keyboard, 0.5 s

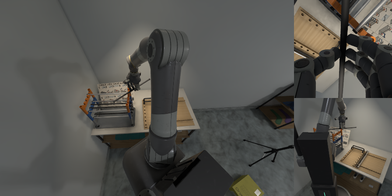R -114 616 627, -10 99 11, -68 -15 72, 7, tips 0 -16 175, 30 14 178, 0 14 178, -30 15 177. Base. Head -35 50. Camera 1060, 0 77 64, 100 0 0

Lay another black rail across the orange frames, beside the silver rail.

> a118 f3 s13 k3 e20 l2 x7
